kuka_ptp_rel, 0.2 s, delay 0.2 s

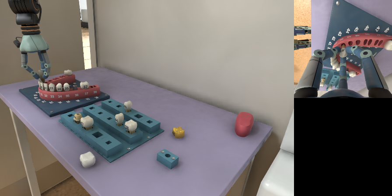R joints -40 23 98 -14 53 58, 377 302 87, 3 -7 -100, 98 -17 4, 16, tips 0 -15 147, 14 8 147, -14 9 147. Torso joints 198. Base. Camera 94 -510 335, 68 62 -40, 68 -73 4

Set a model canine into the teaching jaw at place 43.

PTP_REL {A1 0.18, A2 0.86, A3 0.09, A4 -0.16, A5 -0.95, A6 0.10}
GRIP(1.4)
